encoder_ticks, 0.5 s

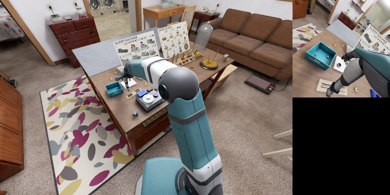R joints -35 33 87 23 7, 587 399 107, -3 7 -100, 87 50 1, 96, tips 15 -12 123, 21 106 124, 4 106 126. Torso joints 485. Base. Head 7 50. Camera 17 182 653, 64 8 -76, 12 -99 0
1645,2421,3033,2308,2126,96,15,-12,123,21,106,124,4,106,126,485,0,0,2048,2125,2612

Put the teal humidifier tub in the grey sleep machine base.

1597,2580,2788,2400,2101,96,15,-13,123,21,105,124,4,106,126,485,0,0,2048,2126,2612
